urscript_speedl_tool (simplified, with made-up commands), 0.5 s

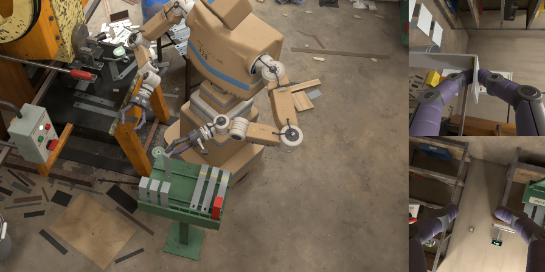R -263 1539 1087, -38 41 -83, 92 22 -32, 42, tips 0 -30 146, 0 29 146. L -70 1370 847, -88 21 -43, -18 -98 -12, 0, tips 0 6 144, 0 -6 146. Base. Camera 1655, 4 83 56, 100 -5 0

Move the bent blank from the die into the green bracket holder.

right: speedl(in_tool([0.048, -0.054, -0.024, 0.33, 0.12, -0.06]), a=5)
right: rq_move(170)
right: set_thumb([0.000, 0.000, 0.000])
right: set_index([0.000, 0.000, 0.000])
left: speedl(in_tool([0.137, -0.029, -0.012, -0.17, 0.54, -0.08]), a=5)
left: rq_move(255)
left: set_thumb([0.000, 0.000, 0.000])
left: set_index([0.000, 0.000, 0.000])
set_base([0.000, 0.000, 0.000])
